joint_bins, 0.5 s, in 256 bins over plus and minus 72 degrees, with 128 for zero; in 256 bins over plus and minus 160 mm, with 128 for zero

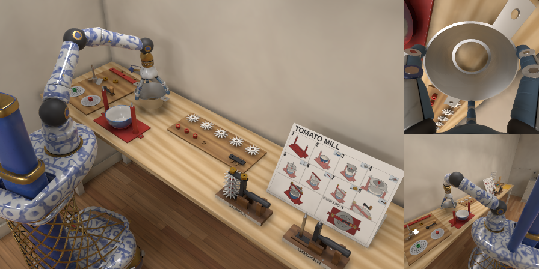R joints -21 55 -58 83 48 68 -26, 579 -128 897, -1 -1 -100, 95 -31 0, 142, tips 0 -91 141, 77 44 142, -79 45 141. Torso joints 510. Base. Camera -864 -1056 1987, 71 32 -63, 40 -91 0

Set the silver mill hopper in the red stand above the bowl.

104 103 110 155 114 129 127 255 128 128 128 128 128 128 128 128 128 127 128 128 128
